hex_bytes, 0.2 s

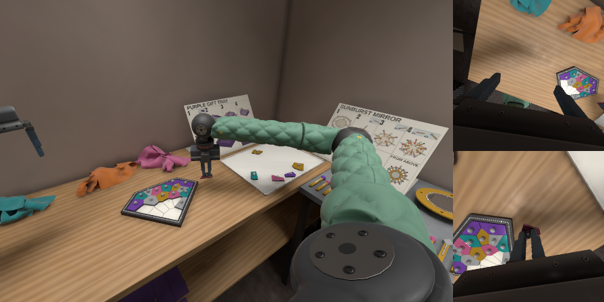R -80 474 655, 0 100 0, 100 0 8, 11. L -533 256 403, 0 100 0, 68 0 74, 110. Base. Camera 551, 0 49 87, 100 0 0

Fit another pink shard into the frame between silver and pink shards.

69E5FC80D80180247DFED800800800800800800000800800800
